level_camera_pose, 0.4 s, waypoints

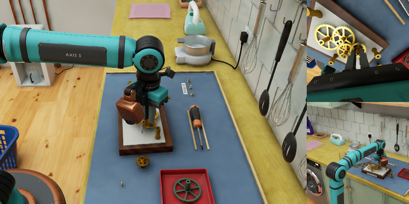R -10 604 714, 0 100 0, 80 0 -60, 12. Camera 694, 0 61 80, 100 -1 0
R497651428500600500580500440012

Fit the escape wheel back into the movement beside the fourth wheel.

R497650429500600500580500440023
